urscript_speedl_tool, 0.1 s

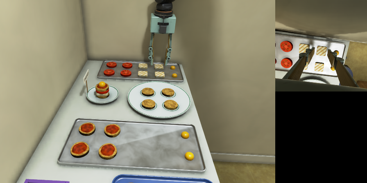R 131 473 1030, 0 100 0, 100 0 -4, 63. Camera 521, 2 55 83, 100 -3 0

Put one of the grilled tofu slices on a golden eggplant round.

speedl(in_tool([-0.001, 0.000, 0.046, 0.00, 0.00, 0.00]), a=5)
rq_move(164)
